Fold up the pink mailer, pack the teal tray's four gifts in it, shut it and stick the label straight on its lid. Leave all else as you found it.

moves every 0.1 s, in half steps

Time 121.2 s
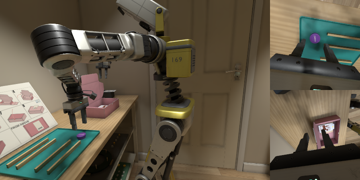C512 R433526525495598483596500471040e508472533 L433569393500600500471500404057e457487331

L500550500
L500538500
L498532499
L500528500
L500518500
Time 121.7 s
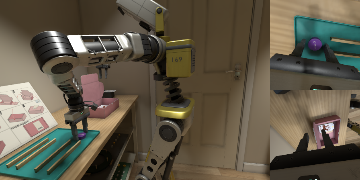C512 R433526525495598483596500471040e508472533 L433580393500600500471500404057e454489334

hold
hold
hold
L500500500500500500497
hold
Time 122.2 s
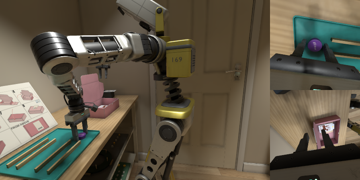C512 R433526525495598483596500471040e508473533 L433581393500600500471500404054e453490334

L500500500500500500497
hold
L500500500500500500497
hold
L500500500500500500497
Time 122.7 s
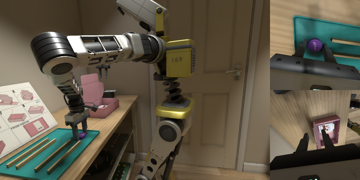C512 R433526525495598483596500471040e508473533 L433581393500600500471500404048e453490334

hold
L500500500500500500497
hold
L500500500500500500497
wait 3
L500478500
